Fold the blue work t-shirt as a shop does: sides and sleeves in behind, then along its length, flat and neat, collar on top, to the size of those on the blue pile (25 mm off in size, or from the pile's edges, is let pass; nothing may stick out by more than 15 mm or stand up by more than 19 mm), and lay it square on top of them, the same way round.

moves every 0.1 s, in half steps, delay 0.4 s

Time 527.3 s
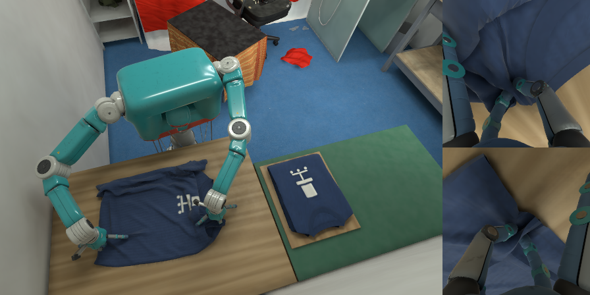C560 R376779296500600499482501598005t500493624i595500610m500512624r406500611e334724355 L496779323500600500456500590001t500503623i592500612m500489623r406500611e519712390

Ri495500504r505500504 Lr506500504
Ri495500504r503500503 Lr506500503
R500504502i495500503r502500501 L500502502i498500502
Rr502500501 Li497500502r503500502
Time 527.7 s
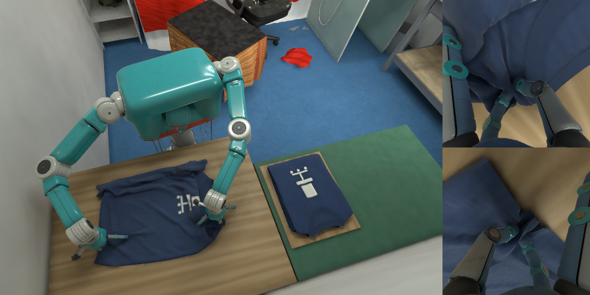C560 R376779296500600499482500598000t500496623i593500612m500509624r408500612e334724355 L496779323500600500456500590000t500503623i587500616m500489622r412500615e519712390

Ri498500502r503500502 Li498500501r504500502
Ri495500503r505500503
Ri494500503 L500504500r502500501
Ri496500502 Lr502500500
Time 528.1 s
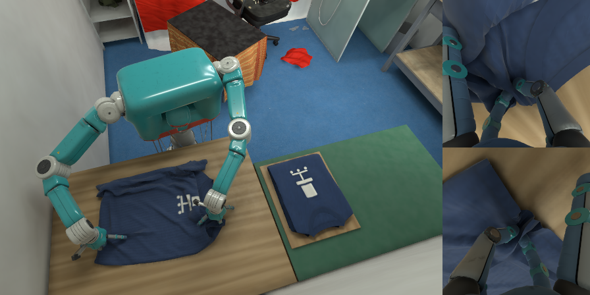C560 R376779296500600499482501598000t500496623i587500616m500509624r414500617e334724355 L496779323500600500456500590000t500503623i586500616m500489622r420500620e519712390

Ri497500502r502500501 L498502502500500500500
Ri496500502r502500501
Ri497500501 L500504500
Ri499500500r502500501
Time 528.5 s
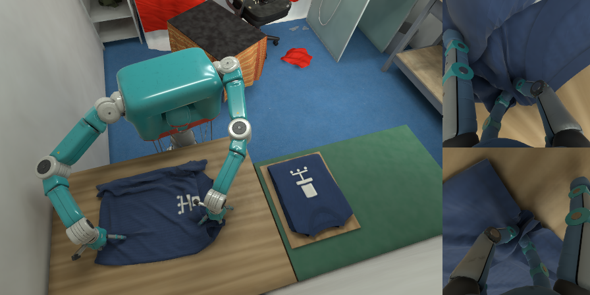C560 R376779296500600499482501598000t500496623i580500620m500509624r419500619e334724355 L496779323500600500456500590000t500503623i583500619m500489622r423500621e519712390

Ri499500500
Ri498500501r502500501 Lr500500501
hold
L500502502
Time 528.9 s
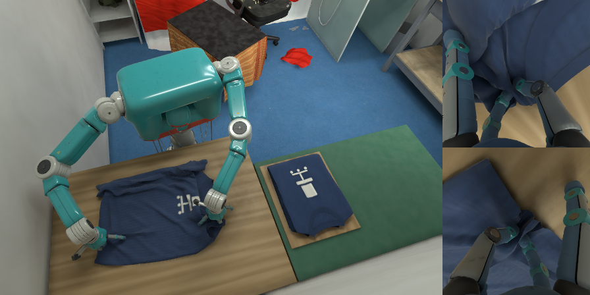C560 R376779296500600499482501598000t500496623i577500621m500509624r420500620e334724355 L496779323500600499456500590000t500503623i583500619m500489622r425500621e520712390

Lr501500500
hold
hold
L500504500
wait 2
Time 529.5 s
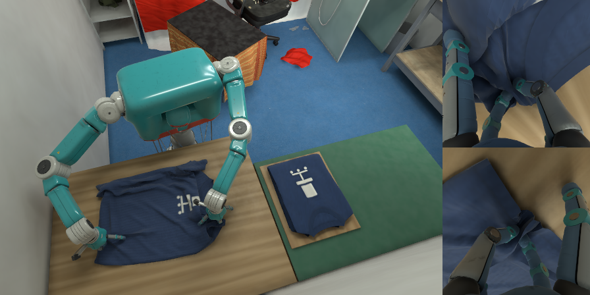C560 R376779296500600499482501598000t500496623i575500622m500509624r422500621e334724355 L496779323500600499456500590000t500503623i583500619m500489622r425500622e520712390

hold
L500502502
hold
hold
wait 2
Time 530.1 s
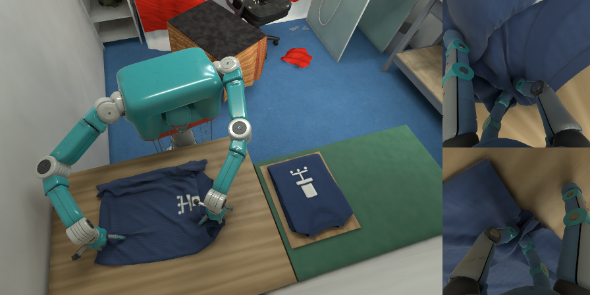C560 R376779296500600499482501598000t500496623i575500622m500509624r422500621e334724355 L496779323500600499456500590000t500503623i583500619m500489622r425500622e520712390

hold
R500496500e500490500 L500494500e494496501
R498482500e500472500 L500482500e492482501
R498466500r501500500e498456500 L500464502e492466503
R500450502e498446500 L498450502e492454503
R500446502r501500500e498448500 L498448502e492454503
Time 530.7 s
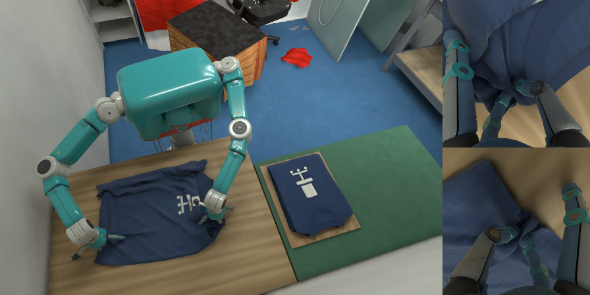C560 R377779296500600499482500598000t500496623i575500622m500509624r422500621e334724355 L496779323500600499456500590000t500503623i583500619m500489623r425500622e520712390

R498454502r502500501e500454500 L498454500e492460503
R498460502e500458500 L498458500e492464503
R500462502e500460500 L500462502e492466503
R500462500e502460500 L500462502e492464503
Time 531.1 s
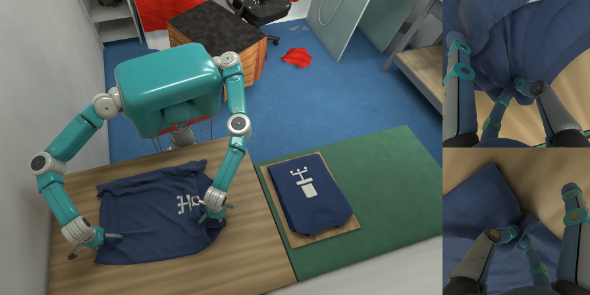C560 R377769295500600500482500598000t500496623i575500622m500509624r423500621e334713354 L496770323500600500456500590000t500503623i581500620m500489623r425500622e518702390

R500462500e500460500 L500462502e492464503
R498460502e500458500 L500460502e494464503
R498458502e500456500 L498458502e494462503
R498460502e500456500 L498460502e492462501
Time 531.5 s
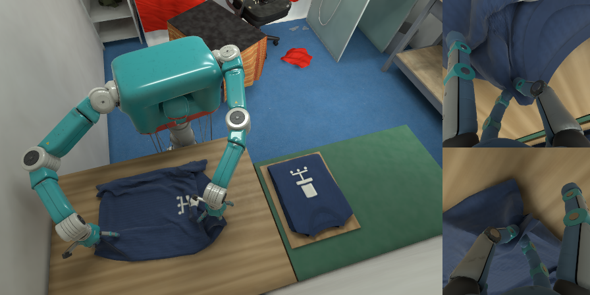C560 R377762296500600500482500598000t500496623i575500622m500509624r425500622e334706354 L496762323500600500456500590000t500503623i581500620m500489623r425500622e517696391

R498464502e500460500 L498466502e490466501
R500472502e502464500 L500474500e486472502
R500486502e502478500 L500486502e492486501
hold
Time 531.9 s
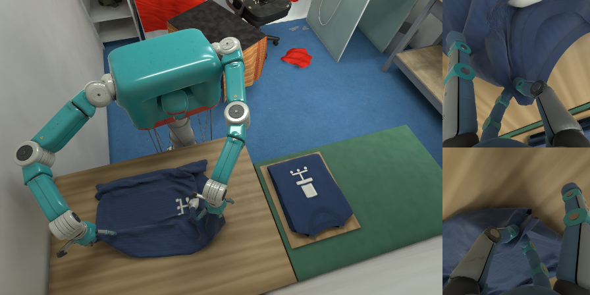C560 R377754296500600500482500598000t500496623i575500622m500509624r425500622e334696354 L495754323500600500456500590000t500503623i581500620m500489623r425500622e516688391

hold
hold
hold
hold
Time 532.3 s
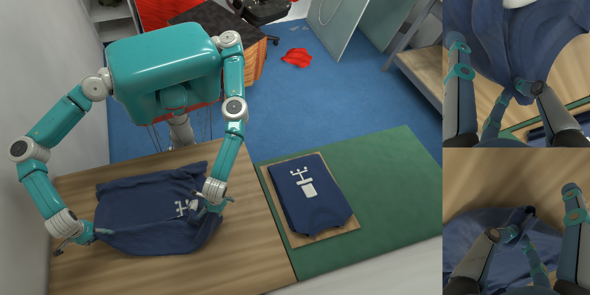C560 R376749296500600500482500598000t500496623i575500622m500509624r425500622e334689354 L496750323500600500456500590000t500503623i581500620m500489623r425500622e513682392

hold
hold
hold
L500496502
R500492500 L502494502
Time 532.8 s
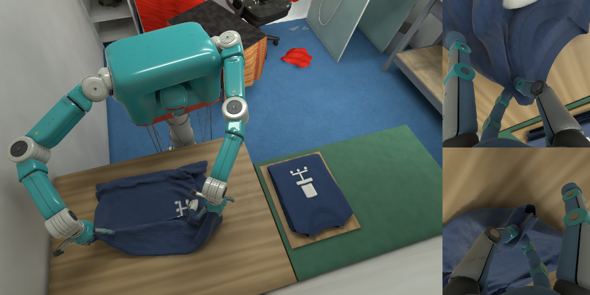C560 R376750296500600500482500598000t500496623i575500622m500509624r425500622e334689354 L496750323500600500456500590000t500503623i581500620m500489623r425500622e514682392

R500488500498500498500 L507490503498502498500
R502484500496498499500 L509488507496502499500
R502482502494498499500 L513486508496500499500
R502476500492498499500 L518482509496502499500
R502474498491498497500 L520478509494502499500
R504470497491498497500 L522476511493502497500
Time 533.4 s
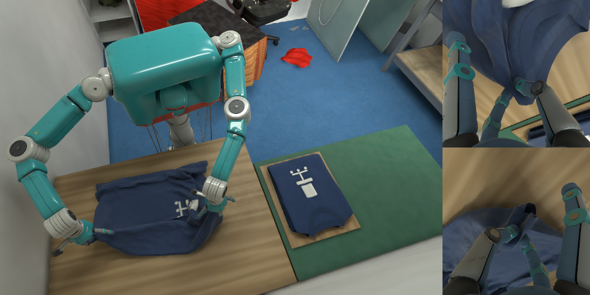C560 R376748295500600499481501598000t500496623i575500622m500509624r425500622e334688354 L497749323501600499457501590000t500503623i581500620m500489623r425500622e516681392

R506464497490498498500 L526472510493504497500
R505460495488496498500 L526468512491504497500
R506456497485496496500 L530464512489504496500
R506452497485496496500 L532462511489504496500
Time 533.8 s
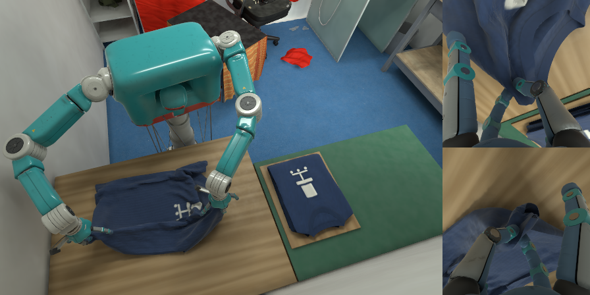C560 R377744294502600493480507598000t500496623i575500622m500509624r425500622e332686355 L501745324502600494458506590000t500503623i581500620m500489623r425500622e526678393

R505450495485496496500 L534458511489504496500
R509448493483496494500 L534454511487506494500
R511444492483496494500 L532452509487506494500
R511444492483498496500 L529450508485506494500
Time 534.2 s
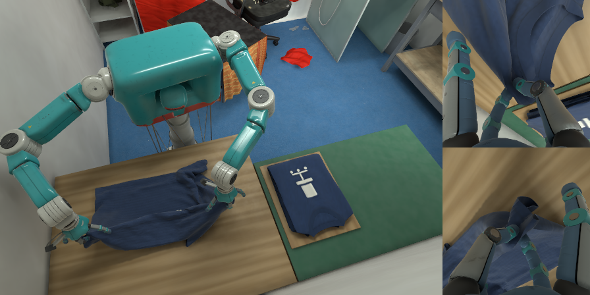C560 R379735293504598483478517596000t500496623i575500622m500509624r425500622e330682357 L507739326505599487461514591000t500503623i581500620m500489623r425500622e536672395

R513444492483500494500m500458456 L529448508485504494500
R513446494483498494500 L531448507485502494500
R514446496483498496500 L529446506483502494500
R513444494483498496500 L529444506483504494500
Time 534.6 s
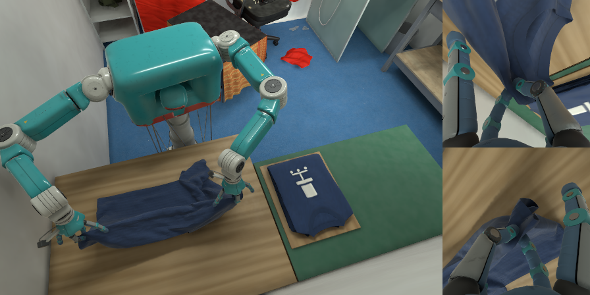C560 R381724291508595471476530592000t500496623i575500622m500509624r425500622e327677359 L514729328508597477466524591000t500503623i581500620m500489623r425500622e546665400

R515444492483498494500 L529442504483504494500
R515446492483498494500 L529444504483504494500
R515448492483500494500 L525444502483502494500
R513446490483500494500 L524442498483502494500
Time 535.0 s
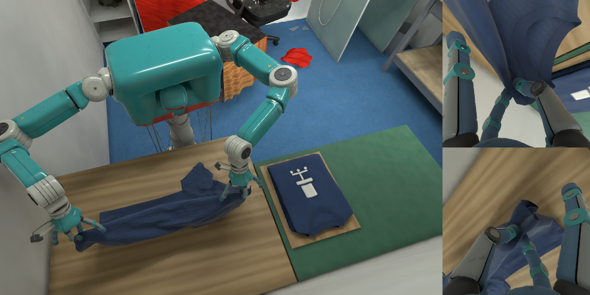C560 R384712289511591459476542587000t500496623i575500622m500509623r425500622e326673360 L521718328512593465469537587000t500503623i581500620m500489623r425500622e554658405

R510446488483498494500 L522442497483504494500
R510448486483498496500 L518442495483504494500
R508448485483498496500 L513442492483502494500
R508446485485500496500 L510444488483502494500
